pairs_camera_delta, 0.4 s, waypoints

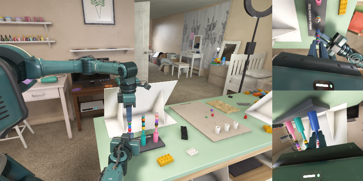R -28 205 665, 14 -13 98, -99 -5 13, 10. L -30 117 634, 1 94 34, 13 34 -93, 12. Base. Camera 504, -1 -94 -35

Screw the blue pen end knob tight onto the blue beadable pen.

R: position x=+0 y=+0 z=+0 rotation rx=-0.2 ry=+0.0 rz=+0.2 grip=-10 | L: position x=+0 y=+0 z=+0 rotation rx=+0.6 ry=+33.6 rz=+12.3 grip=+15 | base forward=+0 left=+0 turn_left=+0.0
